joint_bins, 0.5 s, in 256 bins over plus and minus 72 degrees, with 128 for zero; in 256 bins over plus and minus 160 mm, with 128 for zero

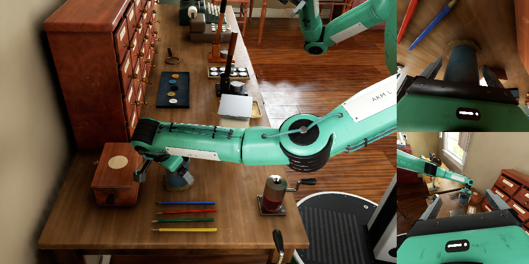R joints 36 31 -17 133 -102 66 -28, 493 -68 455, 34 91 -23, 89 -24 37, 110. L joints 61 26 -61 39 87 -90 -116, 710 292 45, -23 -40 -89, 85 -52 1, 101. Torso joints 682. Camera 507 956 723, 16 -78 -61, -97 -22 2

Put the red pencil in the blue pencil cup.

128 128 128 128 128 128 128 255 133 138 123 149 129 127 138 233 127
